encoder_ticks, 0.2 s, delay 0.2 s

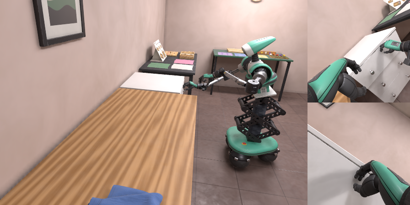R joints 64 27 -72 75 -55 -40 114, 752 -70 734, 81 13 -57, 56 7 82, 13, tips 15 33 124, 24 60 126, 6 61 126, -10 40 66, -22 39 59. L joints 85 71 -65 128 48 -53 47, 570 172 880, 32 -10 -94, -89 30 -34, 46, tips 15 -16 125, 24 -77 125, 6 -78 125, -10 -40 66, -21 -39 60. Torso joints 123. Base. Camera 664 2297 1540, 16 -91 -39, -98 -19 3
2780,2356,1233,2905,1422,1593,3340,13,15,33,124,24,60,126,6,61,126,-10,40,66,-22,39,59,3013,2858,1305,3506,2593,1440,2588,46,15,-16,125,24,-77,125,6,-78,125,-10,-40,66,-21,-39,60,123,0,0,2048

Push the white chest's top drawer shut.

2793,2340,1233,2870,1417,1611,3353,16,15,33,125,24,60,126,7,66,128,-10,40,66,-22,39,59,3013,2857,1305,3506,2593,1440,2588,47,15,-15,124,24,-77,125,6,-78,125,-10,-40,66,-21,-39,59,123,0,0,2048
